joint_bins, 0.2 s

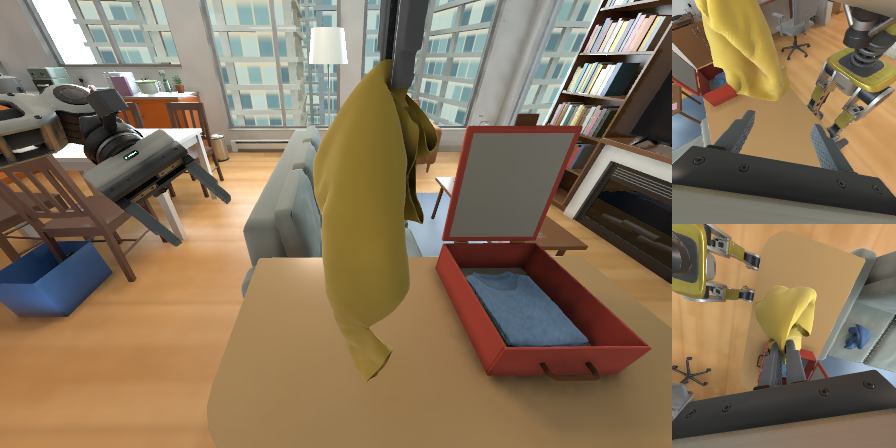R joints 139 13 -100 67 -46 111 -62, 398 -55 532, 0 0 -100, 87 50 0, 7. L joints 108 57 -103 84 155 -90 71, 420 196 359, -32 -75 -57, -76 57 -32, 78. Torso joints 431. Base. Head 0 34. Camera 128 0 543, 83 0 -56, 0 -100 0

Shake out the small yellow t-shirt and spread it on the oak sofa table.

128 128 128 129 128 128 128 19 110 141 142 139 136 139 139 174 129 128 128 128 128 128
